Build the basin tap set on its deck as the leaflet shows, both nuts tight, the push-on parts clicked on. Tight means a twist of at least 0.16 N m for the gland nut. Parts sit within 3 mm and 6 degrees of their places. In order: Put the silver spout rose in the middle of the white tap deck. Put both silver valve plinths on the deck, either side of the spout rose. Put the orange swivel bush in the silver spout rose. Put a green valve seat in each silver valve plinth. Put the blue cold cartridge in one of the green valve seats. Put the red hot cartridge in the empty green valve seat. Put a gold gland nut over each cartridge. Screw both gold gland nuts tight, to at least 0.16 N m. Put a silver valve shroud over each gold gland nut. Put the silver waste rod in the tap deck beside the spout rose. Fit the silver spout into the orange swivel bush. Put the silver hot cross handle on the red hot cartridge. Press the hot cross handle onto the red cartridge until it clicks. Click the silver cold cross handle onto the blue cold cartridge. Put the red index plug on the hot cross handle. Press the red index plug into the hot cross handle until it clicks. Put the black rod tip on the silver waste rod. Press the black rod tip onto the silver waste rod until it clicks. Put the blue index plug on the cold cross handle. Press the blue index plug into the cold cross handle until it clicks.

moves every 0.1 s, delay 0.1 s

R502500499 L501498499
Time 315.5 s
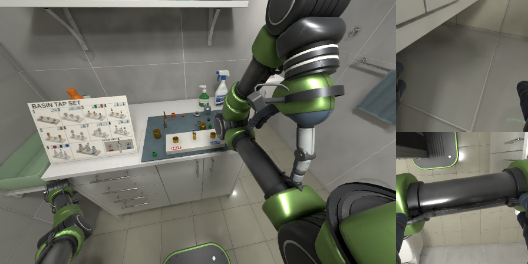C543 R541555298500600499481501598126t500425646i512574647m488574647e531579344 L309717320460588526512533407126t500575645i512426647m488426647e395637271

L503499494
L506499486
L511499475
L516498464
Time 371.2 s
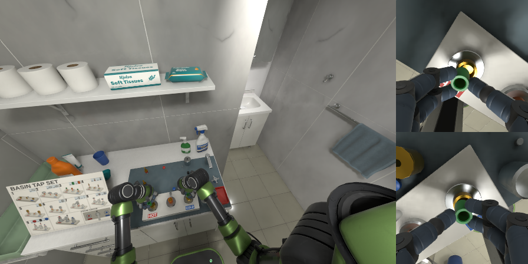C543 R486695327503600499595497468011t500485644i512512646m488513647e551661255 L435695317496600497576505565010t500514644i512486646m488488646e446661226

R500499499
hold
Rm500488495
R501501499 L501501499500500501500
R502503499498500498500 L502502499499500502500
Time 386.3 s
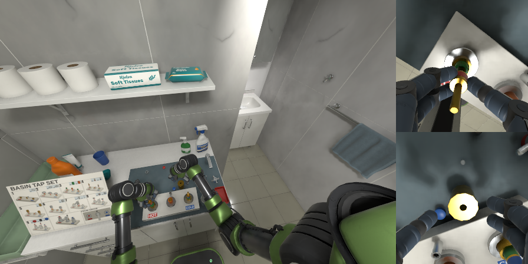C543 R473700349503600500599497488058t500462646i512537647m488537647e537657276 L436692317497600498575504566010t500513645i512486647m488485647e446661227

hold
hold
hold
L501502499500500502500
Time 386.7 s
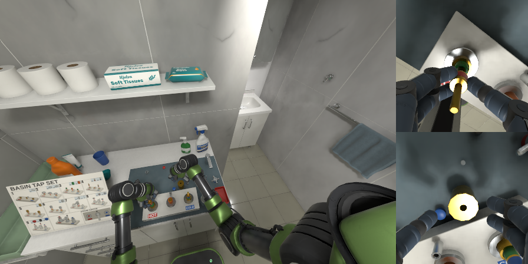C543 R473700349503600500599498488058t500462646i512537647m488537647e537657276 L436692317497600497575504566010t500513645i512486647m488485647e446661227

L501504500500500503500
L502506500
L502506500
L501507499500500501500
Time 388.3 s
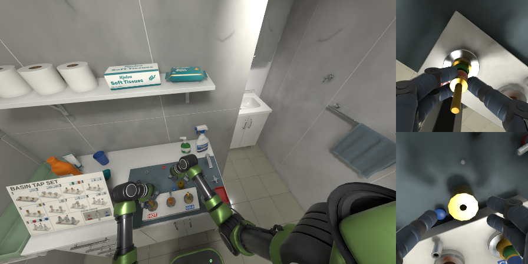C543 R473700349503600500599497488058t500462646i512537647m488537647e537657276 L436695317494600497575506566009t500512645i512487646m488486647e446661226

L501500499t500465476i500530483m500532482
L501502499t500471483i500526487m500528486
L501505499t500474485i500524488m500526487
L500509499
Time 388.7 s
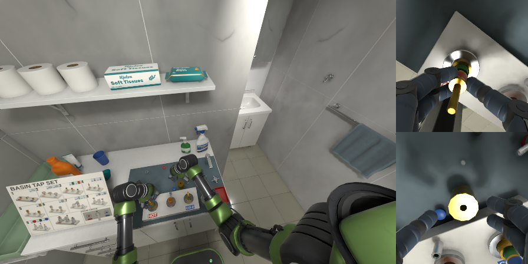C543 R473700349503600500599498488058t500462646i512537647m488537647e537657276 L436695317494600497575506566008t500512644i512487646m488485647e446661226

L500513499t500470482i500527486m500529485
L500515498t500467479i500530484m500532483
L500517498t500464475i500532481m500534480
L500516498
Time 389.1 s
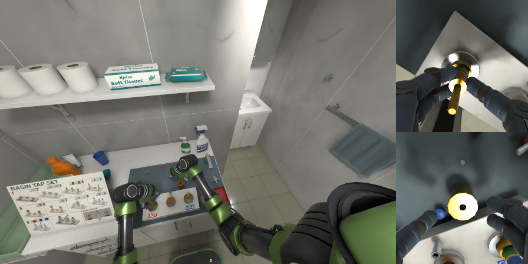C543 R473700349502600500599498488058t500462646i512537647m488537647e537657277 L436697318494600498575506566008t500511644i512487646m488486646e446661226

Lt500463474i500531483m500533482
Lt500464474
hold
hold
L500507498t500474484i500523489m500525489
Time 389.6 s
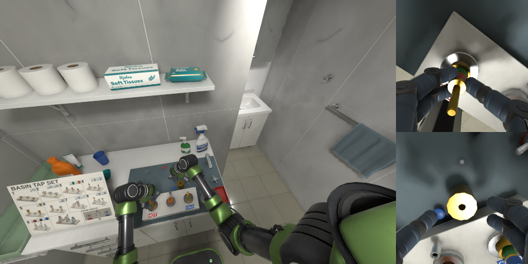C543 R472700349502600500599498488058t500462646i512537647m488537647e536657277 L436698319494600498575506566007t500510643i512487645m488485646e445661227

L500501498500500500500t500492497i500507498m500508498
L500499498t500501500i500499500m500499500
L500498498t500502500i500498500m500498500
L501488498t500502500i500497500m500497500
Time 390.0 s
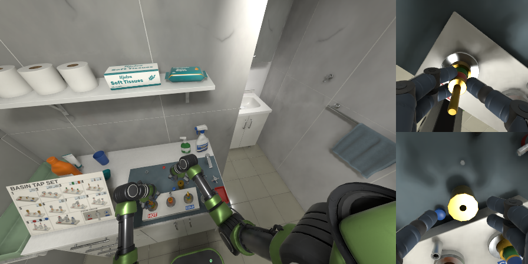C543 R473700349503600500599497488058t500462646i512537647m488537647e537657276 L436697318493600498575507566012t500513644i512485646m488483646e446661226

L501473498t500504500i500496500m500497500
L500453499t500515501i500486500m500487500
L496444501t500525501i500479500m500479499
L480459509500499499500t500520501i500483500m500484500
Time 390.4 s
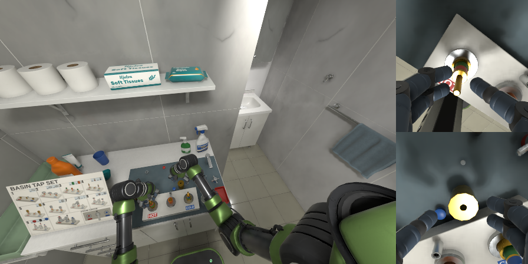C543 R473700349503600500599498488058t500462646i512537647m488537647e537657276 L436686318494600498575506566037t500526645i512473646m488472647e445661229

L462485518500498498500m500491500
L448512524i500496500
L442527526500498498500
L442536525500498498500
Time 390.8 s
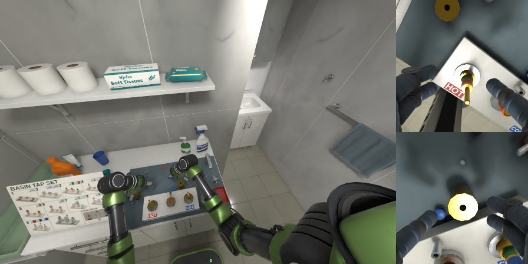C543 R473700349502600500599498488058t500462646i512537647m488537647e537657276 L422685324496600498574504567057t500538645i512464646m488463647e441661239

L446540524501497498500t500500501
L457538518
L470533513501498499500
L483522507
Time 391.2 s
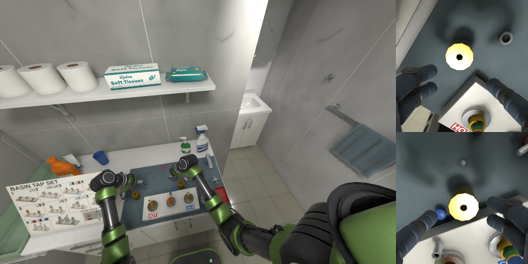C543 R473700348503600500599497488058t500462646i512537647m488537647e537657276 L407697331499600498572502569057t500538646i512463646m488463647e437660246

hold
hold
hold
hold
hold
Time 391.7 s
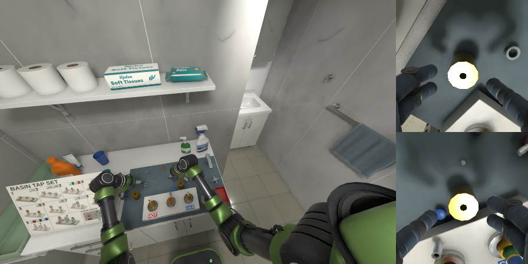C543 R473700348503600500599497488058t500462646i512537647m488537647e537657276 L405700332499600498572502569057t500538646i512463646m488463647e436660247

hold
hold
L502499499
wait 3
R501509499t500504500i500496500m500496500 L501509500t500496500i500504500m500504500
R502518499t500505500i500495500m500495500 L502517500500500501500t500495500i500505500m500505500
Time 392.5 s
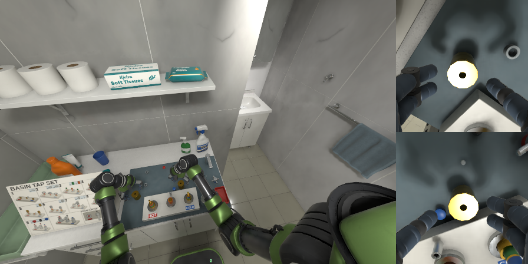C543 R473700349503600500599497488058t500462646i512537647m488537647e537657276 L406700332499600498572502569057t500538646i512463646m488463647e436660247

R502522499t500505500i500495500m500495500 L502522500t500495500m500505500
R502519499t500505500i500495500m500495500 L502518500t500494500i500505500m500505500
R501512499t500505500i500495500m500495500 L501512499t500495500i500505500m500505500
Rt500505500i500495500m500495500 Lt500494500i500505500m500505500
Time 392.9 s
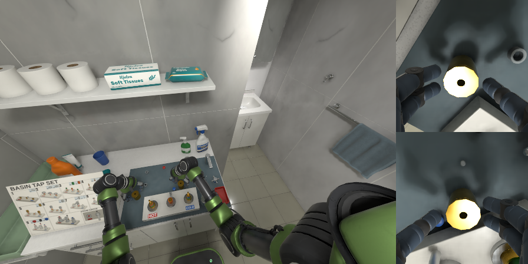C543 R473706349503600500599497488048t500467646i512532647m488532647e538657275 L406706332498600498572503569047t500532646i512468646m488468647e436660246

R501502499t500506500i500495500m500495500 Lt500494500i500505500m500505500
Rt500506500i500495500m500495500 Lt500494500i500505500m500505500
Rt500506500i500495500m500495500 Lt500499500i500505500m500505500
Rt500500499i500495500m500500499 Lt500495498i500502499m500503499
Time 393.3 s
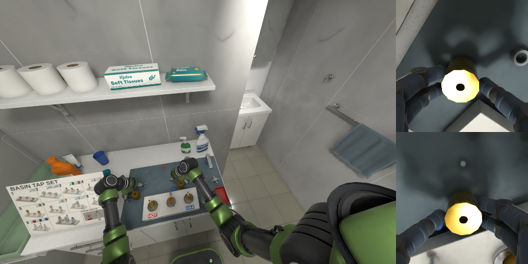C543 R473708349503600500599497488036t500474646i512526647m488527647e538657275 L406707332498600498572503569036t500527646i512473647m488473647e437660246

Rt500508497i500494498m500494498 Lt500487496i500508498m500508498
R501498499t500517494i500488496m500488496 L501498499t500479492i500514496m500514496
R501490499t500520493i500487495m500485496 L503489498500498500500t500477491i500516495m500516495
R501478498500498500500t500516495i500489497m500488497 L506478496500496500500t500479492i500517495m500517495
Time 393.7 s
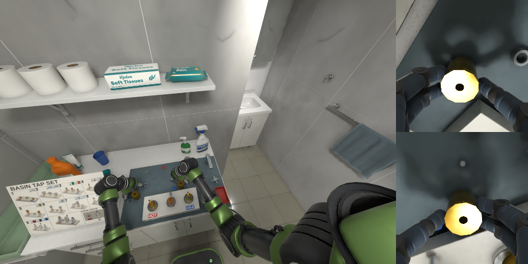C543 R473707348503600500599497488033t500475645i512525647m488526646e538657275 L406707332498600498572503570033t500524645i512474646m488474647e437660246

R503461495500495500500 L514461492500491500500i500518495
R505446491500493500500t500514496 L523448488500486500500
R509437486500491500500t500516495i500487496m500486497 L531440484500482500500
R513435480500489500500t500518494i500485496m500484496 L536437481500480500500
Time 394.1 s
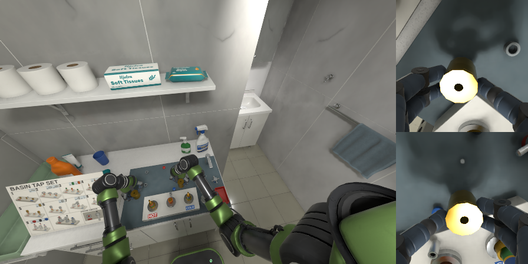C543 R474696347502600500600498493033t500476645i512525647m488526646e538657276 L410696330498600498564503577032t500524644i512474646m488474647e439661242

R518438474499487500500t500520493i500483495m500483495 L539439479500480500500
R521443468499486500500 L542442478500479500500
R526453461499485500500 L546449476500478500500
R528468456500484499500 L548461475500477499500
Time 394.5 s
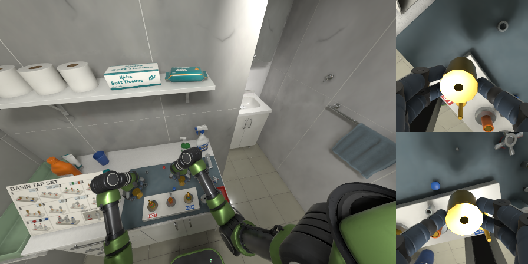C543 R479676339502600501600498507032t500476645i512524646m488526646e538658275 L422676324498600498546503589032t500524644i512474646m488474647e442661237

R526497460500485499500 L542492478500480499500
R519525469500488499500 L531524483500483499500
R512540481 L518542490
R505539491499496500500 L508542495500494500500
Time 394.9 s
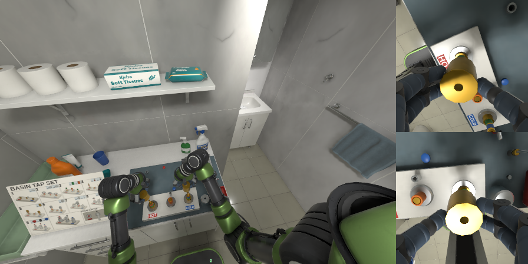C543 R486675328502600501597497522032t500476645i512524646m488525646e544660267 L434675318499600497525503597032t500524644i512474646m488474647e445661227

R502527497 L502529498
hold
R500505500500500500500
hold
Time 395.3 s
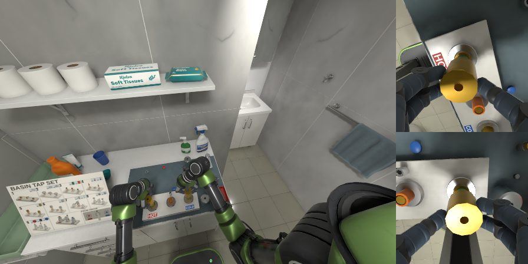C543 R487684327502600500597498525032t500476645i512524646m488525646e546661264 L436684317499600497522503598032t500524644i512474646m488474647e446661223

R501499498
Lt500481493i500518494m500518494
R500500498500500499500 L501500500499500500500
R499502498500500497500 L501502501497501501500
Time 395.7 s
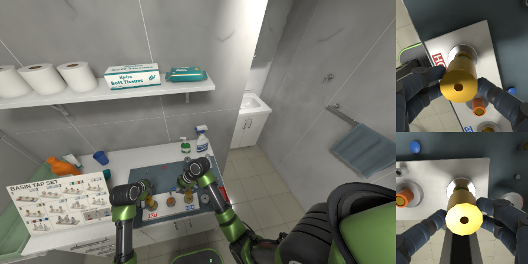C543 R487684327502600501597498524032t500476645i512524646m488525646e546661264 L436684317499600497522503598032t500524644i512474646m488474646e446661223

R498504498500501497500 L501504502496501501500
R499506498500501497500 L501505501
R500507498 L501506500
R501507498 L501506499
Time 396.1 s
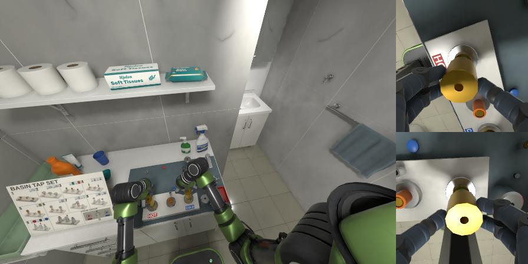C543 R486686326506600500597495524032t500476645i512524646m488525646e546660264 L436686317498600494523506597032t500524645i512474646m488474646e446661224

R501507498 L501507498
R500507499 L501507498
R500507499 L500507499
R500507499 L500507500
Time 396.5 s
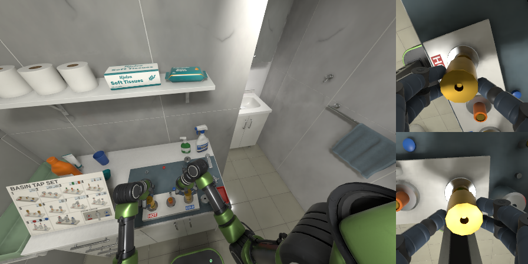C543 R486688326506600500597494524032t500476645i512524646m488525646e546661263 L436688317498600494523507597032t500524645i512474646m488474646e446661224

R501507499 L500507500
R501507499 L501507499
R501506499 L501507498
R500506499 L501506499
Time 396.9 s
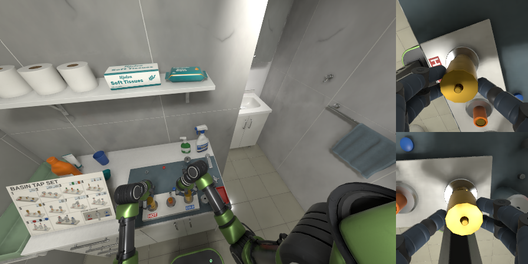C543 R487691326506600500597494524032t500476645i512524646m488525646e546661262 L436691318498600494523507597032t500524645i512474646m488474646e446661223

R500506499 L500507499
R500507499 L500507499
R500507499 L500507499
R501507499 L501506499
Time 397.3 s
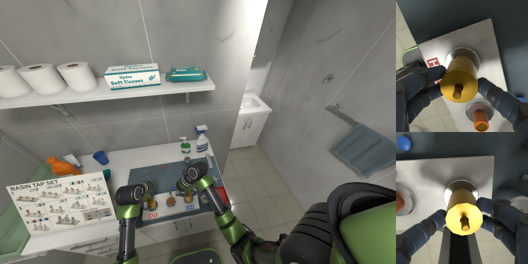C543 R486693326506600500597494524032t500476645i512524646m488525646e547661262 L436693318498600494523507597032t500524645i512474646m488474646e446661222

R501506499 L501506499
R501504499
hold
hold
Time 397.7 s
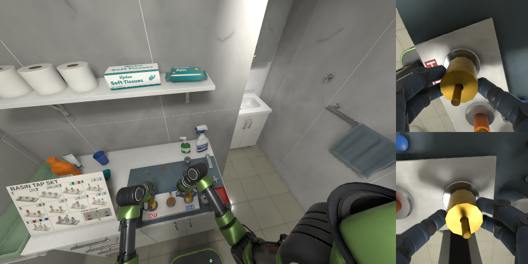C543 R486695326506600500597494524032t500476645i512525647m488526646e547661261 L436695317498600494523507597032t500524645i512474646m488475646e446661221

hold
R501500499500501503500 L500499497503501499500i500519494m500519494
R502500499500504506500t500518494i500484494 L499499496506505498500t500479493i500520493
R502500499500518506500 L499499495506523498500m500520493
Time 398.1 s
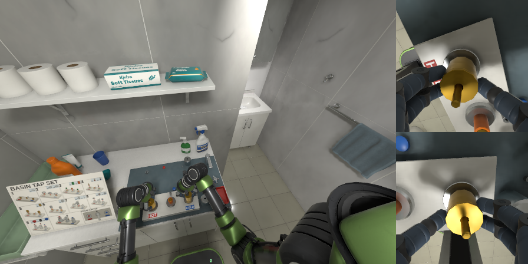C543 R486695326505600500597496523032t500476645i512525647m488526646e547661261 L436695317499600495523505597032t500524645i512474646m488475646e446661221

R502500499500533504500t500517495i500485495m500485495 L499499496504544498500i500519494m500519494
R501500499500546502500 L500499497502561499500i500517494m500517494
R501500498500551501500t500519494m500485496 L500499498501569499500t500478492i500515495m500515495
R500500498500554501500 L500499498500572500500t500479493i500514496m500514496
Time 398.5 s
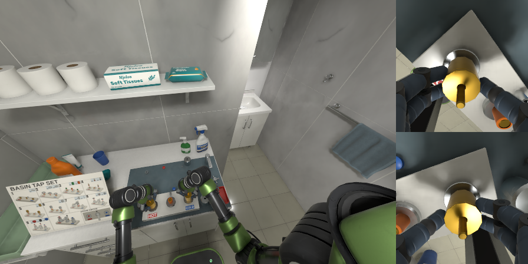C543 R487695326501600499599499489032t500475645i512524646m488525646e550661257 L435695317500600499563501578032t500526646i512476645m488477646e447661221

R500500498500551501500 L500499499500569499500t500480494m500513496
R500500498501538501500 L500499499500551499500t500481494i500513496
L500499499500530499500m500513496
Lt500482494m500513496
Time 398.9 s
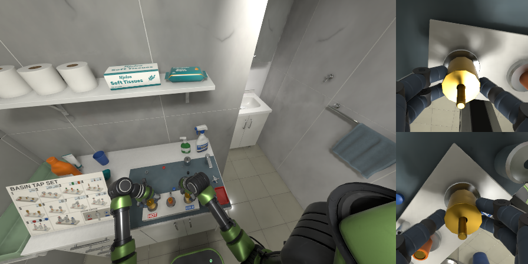C543 R487695326500600500580500441032t500475645i512524646m488525646e554661252 L436695316500600500598500518033t500525645i512476646m488476646e444661234

hold
hold
hold
R500499499
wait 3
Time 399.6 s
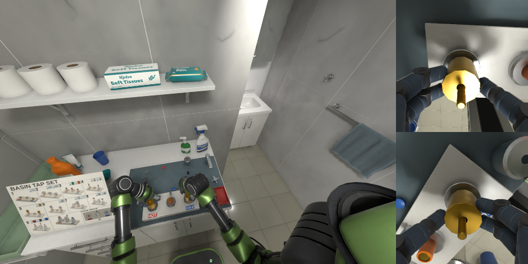C543 R487695327500600500579500439032t500475645i512524646m488525646e554661252 L436695317500600500599500514033t500526645i512476646m488476646e443661234

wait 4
Rt500513496i500490498m500490498 Lt500487496i500509497m500509497
Rt500504499i500497499m500497499 Lt500496499i500503499m500503499
Rt500499500i500501500m500501500 Lt500501500i500499500m500499500
Rt500498500i500502500m500502500 Lt500502500i500498500m500498500
Rt500497500i500503500m500503500 Lt500503500i500497500m500497500
Rt500495500i500504500m500504500 Lt500505500i500496500m500496500
Rt500487500i500514500m500513500 Lt500514499i500487500m500487500
Rt500480500i500521500m500520500 Lt500520500i500479501m500480501
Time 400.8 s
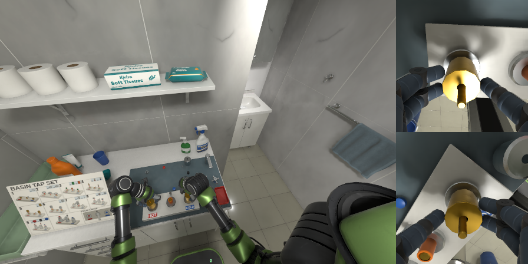C543 R487695327500600500579500439042t500470645i512528646m488529646e554661252 L436695317500600500599500514042t500531646i512471646m488472646e443661235

R501500499t500475500i500526500m500526500 Lt500525500i500473501m500474501
Rt500479500i500521500m500520500 Lt500519500m500479500
hold
Rm500505500
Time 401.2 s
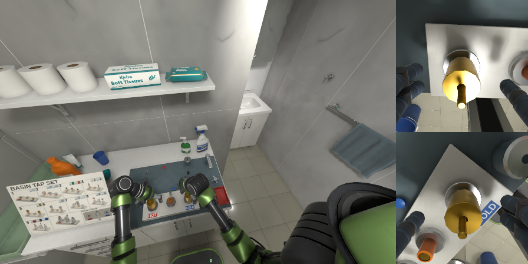C543 R487695327500600500579500439097t500442646i512556647m488556647e554661252 L436695317500600500599500514096t500557646i512444647m488444647e443661235

hold
Lt500501500
R504499497 L499499498500499500500i500499500
R516498487500497500500 L495499497500494500500
R528498480500495500500 L491498495500488500500
R530498484500494500500 L488498493500484500500
